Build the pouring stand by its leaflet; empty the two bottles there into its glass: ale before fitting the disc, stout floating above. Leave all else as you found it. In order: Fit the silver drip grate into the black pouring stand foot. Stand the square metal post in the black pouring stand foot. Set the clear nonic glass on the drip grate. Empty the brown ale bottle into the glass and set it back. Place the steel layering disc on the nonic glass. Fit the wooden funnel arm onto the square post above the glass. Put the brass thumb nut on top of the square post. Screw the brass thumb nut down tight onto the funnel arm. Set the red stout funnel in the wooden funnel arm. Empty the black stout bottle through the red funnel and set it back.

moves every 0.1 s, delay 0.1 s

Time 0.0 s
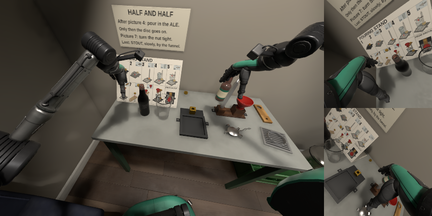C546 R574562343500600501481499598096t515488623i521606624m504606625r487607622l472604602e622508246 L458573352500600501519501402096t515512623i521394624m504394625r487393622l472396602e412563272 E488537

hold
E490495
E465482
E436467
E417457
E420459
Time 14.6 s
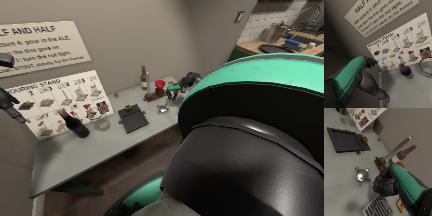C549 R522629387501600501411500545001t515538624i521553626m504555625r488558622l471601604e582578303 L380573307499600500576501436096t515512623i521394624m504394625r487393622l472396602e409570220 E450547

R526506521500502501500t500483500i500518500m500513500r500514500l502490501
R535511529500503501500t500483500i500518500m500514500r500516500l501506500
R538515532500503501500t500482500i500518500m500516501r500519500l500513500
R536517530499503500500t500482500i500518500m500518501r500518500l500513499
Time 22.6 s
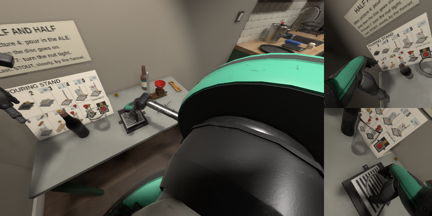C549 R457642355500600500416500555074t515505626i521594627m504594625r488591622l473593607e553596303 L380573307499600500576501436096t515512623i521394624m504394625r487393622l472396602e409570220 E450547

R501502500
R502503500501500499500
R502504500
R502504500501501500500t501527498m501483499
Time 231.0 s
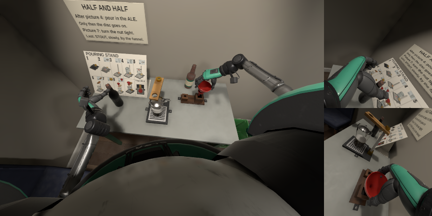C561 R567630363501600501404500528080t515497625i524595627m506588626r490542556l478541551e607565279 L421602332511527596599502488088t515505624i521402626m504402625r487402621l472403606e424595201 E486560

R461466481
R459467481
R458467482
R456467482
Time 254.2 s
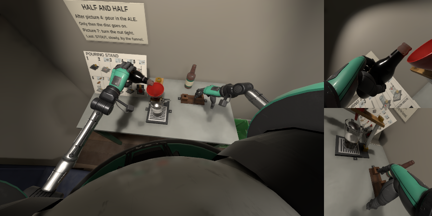C561 R564636338500600499431500573096t515489623i523602625m507604625r490541566l478539559e609574244 L462599353520558579470580448048t517484624i521421626m504420625r487419622l473411609e414595225 E486560

hold
hold
hold
L500499499501500500500
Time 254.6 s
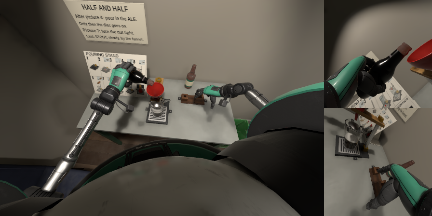C561 R564636338500600499431500573096t515489623i523602625m507604625r490541566l478539559e609574244 L462599353520558579470580448048t517484624i521421626m504420625r487419622l473411609e414595225 E486560

hold
L500499499
hold
L500498499500500501500
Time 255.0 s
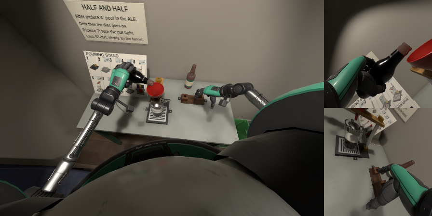C561 R564636338500600499431500573096t515489623i523602625m507604625r490541566l478539559e609574244 L462599353520557579470581449048t517484624i521421626m504420625r487419622l473411609e414595225 E486560

hold
hold
hold
hold
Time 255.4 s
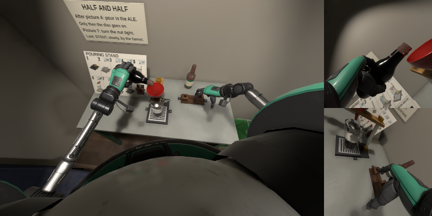C561 R564636338500600499431500573096t515489623i523602625m507604625r490541566l478539559e609574244 L462598353519558579470581449048t517484624i521421626m504420625r487419622l473411609e414595225 E486560

hold
hold
L500499500
hold
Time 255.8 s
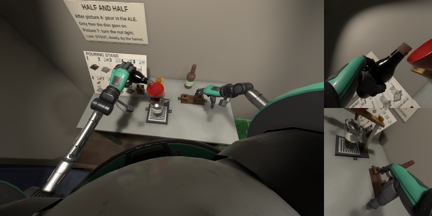C561 R564636338500600499431500573096t515489623i523602625m507604625r490541566l478539559e609574244 L462598353519558579470581449048t517484624i521421626m504420625r487419622l473411609e414595225 E486560

hold
hold
hold
hold
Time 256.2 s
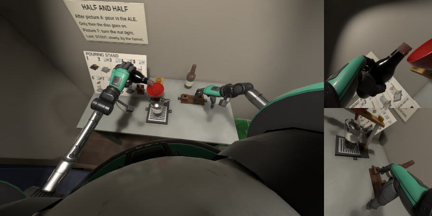C561 R564636338500600499431500573096t515489623i523602625m507604625r490541566l478539559e609574244 L462598353519558579470581449048t517484624i521421626m504420625r487419622l473411609e414595225 E486560

L500498499
hold
hold
hold
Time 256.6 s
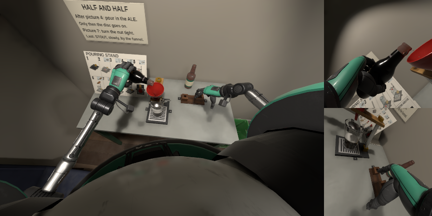C561 R564636338500600499431500573096t515489623i523602625m507604625r490541566l478539559e609574244 L462598353519558579470581449048t517484624i521421626m504420625r487419622l473411609e414595225 E486560

hold
L500499500500500501500
hold
hold
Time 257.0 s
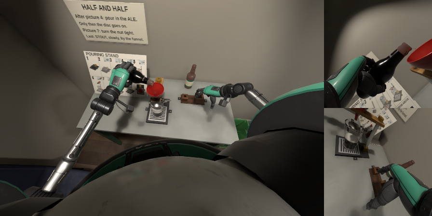C561 R564636338500600499431500573096t515489623i523602625m507604625r490541566l478539559e609574244 L462598353519558579469580449048t517484624i521421626m504420625r487419622l473411609e414595225 E486560

L500498499
hold
hold
hold
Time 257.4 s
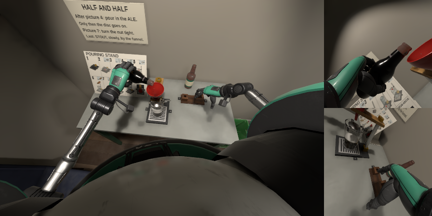C561 R564636338500600499431500573096t515489623i523602625m507604625r490541566l478539559e609574244 L462598353519558579469580449048t517484624i521421626m504420625r487419622l473411609e414595225 E486560

hold
hold
L500499499501500500500
hold
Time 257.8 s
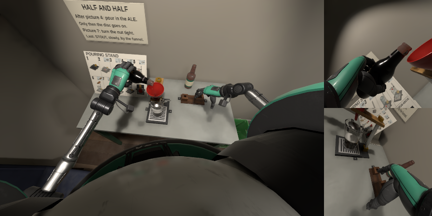C561 R564636338500600499431500573096t515489623i523602625m507604625r490541566l478539559e609574244 L462598353519558579469580449048t517484624i521421626m504420625r487419622l473411609e414595225 E486560

hold
hold
hold
L500498500500500501500
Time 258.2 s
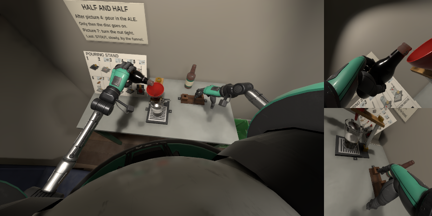C561 R564636338500600499431500573096t515489623i523602625m507604625r490541566l478539559e609574244 L462598353519557580469581450048t517484624i521421626m504420625r487419622l473411609e414595225 E486560

hold
hold
hold
hold
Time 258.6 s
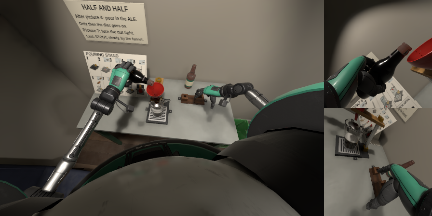C561 R564636338500600499431500573096t515489623i523602625m507604625r490541566l478539559e609574244 L462598353519557580468580450048t517484624i521421626m504420625r487419622l473411609e414595225 E486560

hold
hold
hold
hold
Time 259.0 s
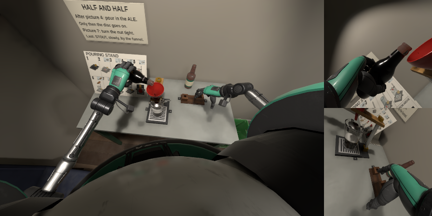C561 R564636338500600499431500573096t515489623i523602625m507604625r490541566l478539559e609574244 L462598353519557580468581450048t517484624i521421626m504420625r487419622l473411609e414595225 E486560

hold
hold
hold
hold
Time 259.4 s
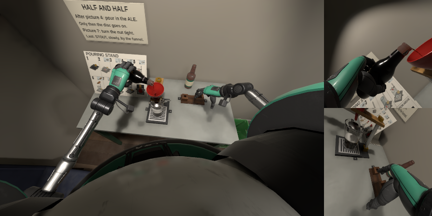C561 R564636338500600499431500573096t515489623i523602625m507604625r490541566l478539559e609574244 L462598353519557580468581450048t517484624i521421626m504420625r487419622l473411609e414595225 E486560

hold
hold
hold
hold
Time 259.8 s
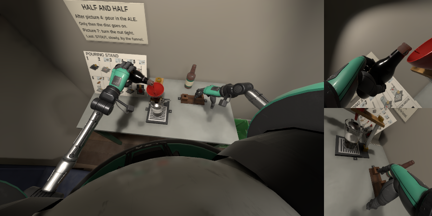C561 R564636338500600499431500573096t515489623i523602625m507604625r490541566l478539559e609574244 L462598353519557580468581450048t517484624i521421626m504420625r487419622l473411609e414595225 E486560

hold
L500498499500500501500
hold
hold
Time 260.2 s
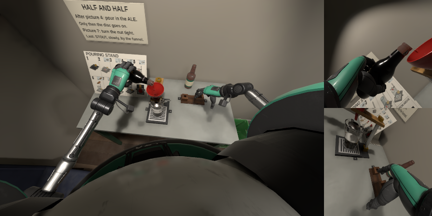C561 R564636338500600499431500573096t515489623i523602625m507604625r490541566l478539559e609574244 L462598353519557580468580450048t517484624i521421626m504420625r487419622l473411609e414595225 E486560

hold
hold
hold
hold
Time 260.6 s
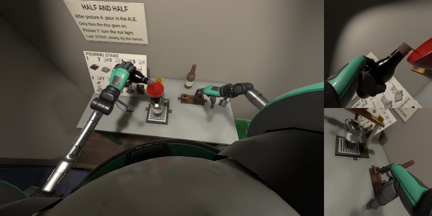C561 R564636338500600499431500573096t515489623i523602625m507604625r490541566l478539559e609574244 L462598353518557580468580450048t517484624i521421626m504420625r487419622l473411609e414595225 E486560

hold
hold
hold
hold
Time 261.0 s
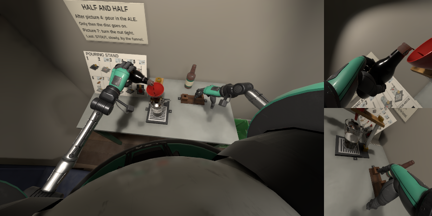C561 R564636338500600499431500573096t515489623i523602625m507604625r490541566l478539559e609574244 L462598353518557580468580450048t517484624i521421626m504420625r487419622l473411609e414595225 E486560

hold
hold
L500499500501500500500
hold
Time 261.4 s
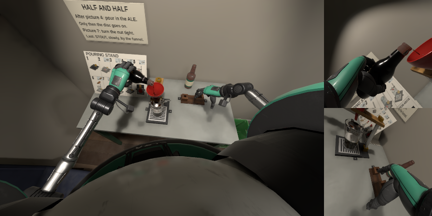C561 R564636338500600499431500573096t515489623i523602625m507604625r490541566l478539559e609574244 L462598353518557580468580450048t517484624i521421626m504420625r487419622l473411609e414595225 E486560

L500499499
hold
hold
L500498500500500501500
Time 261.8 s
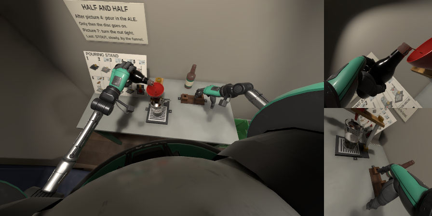C561 R564636338500600499431500573096t515489623i523602625m507604625r490541566l478539559e609574244 L462598353518557580468581450048t517484624i521421626m504420625r487419622l473411609e414595225 E486560

hold
hold
L500499499
hold
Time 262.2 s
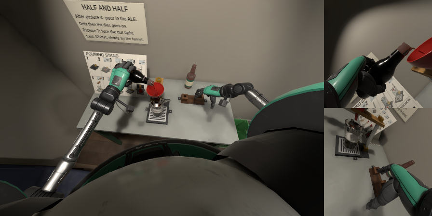C561 R564636338500600499431500573096t515489623i523602625m507604625r490541566l478539559e609574244 L462598353518557580467580450048t517484624i521421626m504420625r487419622l473411609e414595225 E486560

hold
hold
hold
hold
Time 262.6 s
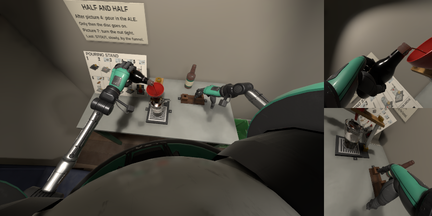C561 R564636338500600499431500573096t515489623i523602625m507604625r490541566l478539559e609574244 L462598353518557580467581450048t517484624i521421626m504420625r487419622l473411609e414595225 E486560

hold
hold
hold
hold
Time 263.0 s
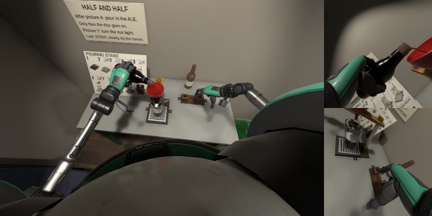C561 R564636338500600499431500573096t515489623i523602625m507604625r490541566l478539559e609574244 L462598353518557580467580450048t517484624i521421626m504420625r487419622l473411609e414595225 E486560

hold
hold
hold
hold
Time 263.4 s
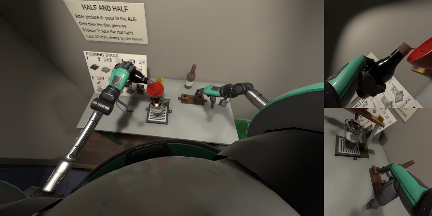C561 R564636338500600499431500573096t515489623i523602625m507604625r490541566l478539559e609574244 L462598353518557580467580450048t517484624i521421626m504420625r487419622l473411609e414595225 E486560

hold
L500498499500500501500
hold
hold
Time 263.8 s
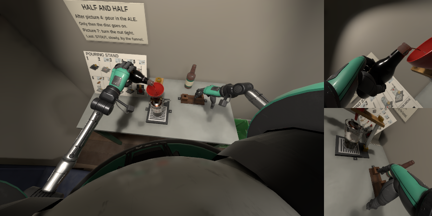C561 R564636338500600499431500573096t515489623i523602625m507604625r490541566l478539559e609574244 L462598353518557580467580450048t517484624i521421626m504420625r487419622l473411609e414595225 E486560

hold
hold
hold
hold
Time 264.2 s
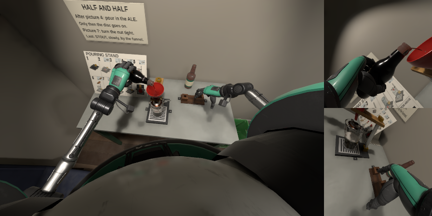C561 R564636338500600499431500573096t515489623i523602625m507604625r490541566l478539559e609574244 L462598353517557580467580450048t517484624i521421626m504420625r487419622l473411609e414595225 E486560

hold
hold
hold
hold
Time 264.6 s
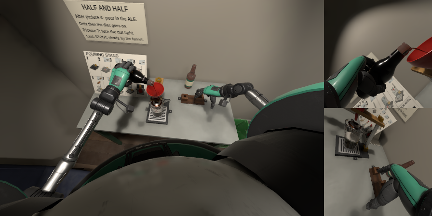C561 R564636338500600499431500573096t515489623i523602625m507604625r490541566l478539559e609574244 L462598353517557580467580450048t517484624i521421626m504420625r487419622l473411609e414595225 E486560

hold
L500498500501500501500
hold
hold
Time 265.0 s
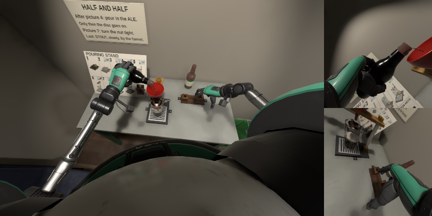C561 R564636338500600499431500573096t515489623i523602625m507604625r490541566l478539559e609574244 L462597353517557581466580451048t517484624i521421626m504420625r487419622l473411609e414595225 E486560

hold
hold
hold
hold
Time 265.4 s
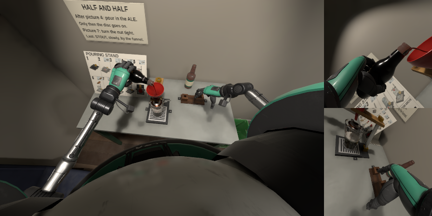C561 R564636338500600499431500573096t515489623i523602625m507604625r490541566l478539559e609574244 L462597353517556581466580451048t517484624i521421626m504420625r487419622l473411609e414595225 E486560

hold
hold
hold
hold
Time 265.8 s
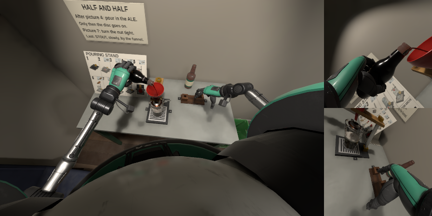C561 R564636338500600499431500573096t515489623i523602625m507604625r490541566l478539559e609574244 L462597353517556581466580451048t517484624i521421626m504420625r487419622l473411609e414595225 E486560

hold
hold
hold
hold
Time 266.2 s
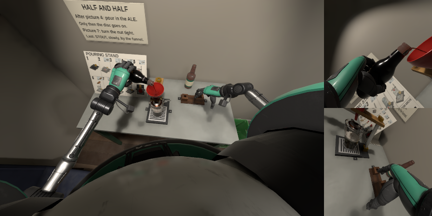C561 R564636338500600499431500573096t515489623i523602625m507604625r490541566l478539559e609574244 L462597353517556581466580451048t517484624i521421626m504420625r487419622l473411609e414595225 E486560

hold
hold
hold
hold
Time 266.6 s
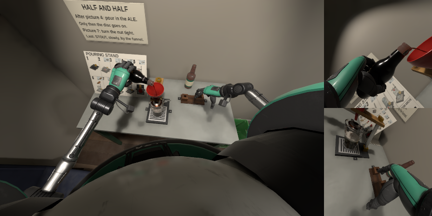C561 R564636338500600499431500573096t515489623i523602625m507604625r490541566l478539559e609574244 L462597353517556581466580451048t517484624i521421626m504420625r487419622l473411609e414595225 E486560

hold
hold
hold
L500498499
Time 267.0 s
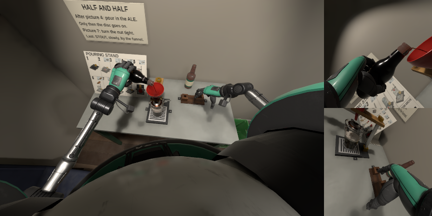C561 R564636338500600499431500573096t515489623i523602625m507604625r490541566l478539559e609574244 L462597353517556581466580451048t517484624i521421626m504420625r487419622l473411609e414595225 E486560

hold
hold
hold
hold
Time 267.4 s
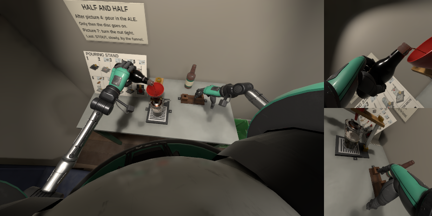C561 R564636338500600499431500573096t515489623i523602625m507604625r490541566l478539559e609574244 L462597353517556581466580451048t517484624i521421626m504420625r487419622l473411609e414595225 E486560

L500499500501500501500
hold
hold
hold
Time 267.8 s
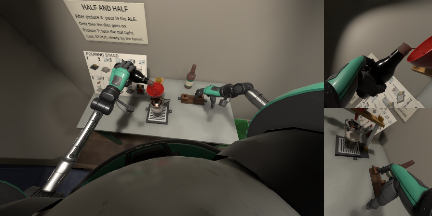C561 R564636338500600499431500573096t515489623i523602625m507604625r490541566l478539559e609574244 L462597353517556581466581452048t517484624i521421626m504420625r487419622l473411609e414595225 E486560

hold
L500498499
hold
hold
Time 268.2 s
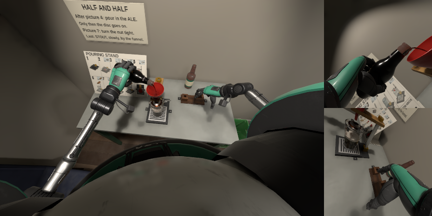C561 R564636338500600499431500573096t515489623i523602625m507604625r490541566l478539559e609574244 L462597353517556581466581452048t517484624i521421626m504420625r487419622l473411609e414595225 E486560

hold
hold
hold
hold
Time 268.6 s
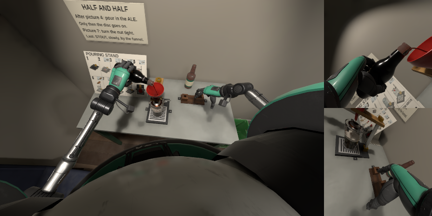C561 R564636338500600499431500573096t515489623i523602625m507604625r490541566l478539559e609574244 L462597353517556581466581452048t517484624i521421626m504420625r487419622l473411609e414595225 E486560

hold
hold
hold
hold
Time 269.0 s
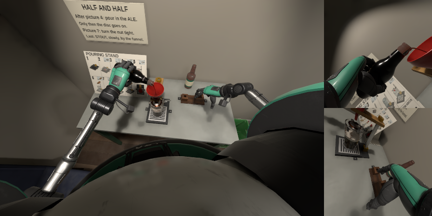C561 R564636338500600499431500573096t515489623i523602625m507604625r490541566l478539559e609574244 L462597353517556581465581452048t517484624i521421626m504420625r487419622l473411609e414595225 E486560

hold
hold
hold
L500499499500500501500
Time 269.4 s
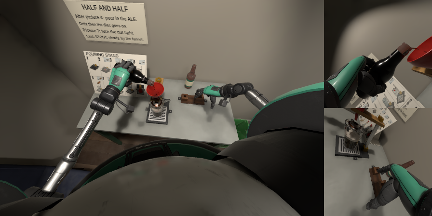C561 R564636338500600499431500573096t515489623i523602625m507604625r490541566l478539559e609574244 L462597353517556581465581452048t517484624i521421626m504420625r487419622l473411609e414595225 E486560

hold
hold
L500498500
hold
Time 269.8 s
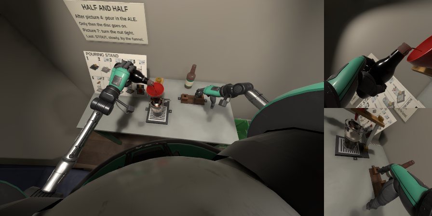C561 R564636338500600499431500573096t515489623i523602625m507604625r490541566l478539559e609574244 L462597353516556581465580452048t517484624i521421626m504420625r487419622l473411609e414595225 E486560

hold
hold
hold
hold
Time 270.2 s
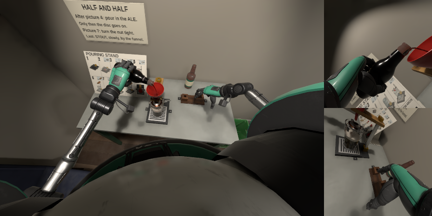C561 R564636338500600499431500573096t515489623i523602625m507604625r490541566l478539559e609574244 L462597353516556581465580452048t517484624i521421626m504420625r487419622l473411609e414595225 E486560

hold
hold
hold
hold
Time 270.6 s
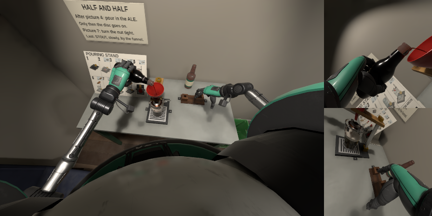C561 R564636338500600499431500573096t515489623i523602625m507604625r490541566l478539559e609574244 L462597353516556581465580452048t517484624i521421626m504420625r487419622l473411609e414595225 E486560

hold
hold
hold
hold
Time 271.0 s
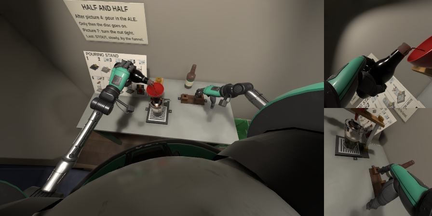C561 R564636338500600499431500573096t515489623i523602625m507604625r490541566l478539559e609574244 L462597353516556581465580452048t517484624i521421626m504420625r487419622l473411609e414595225 E486560

L500499499501500501500
hold
hold
L500498500
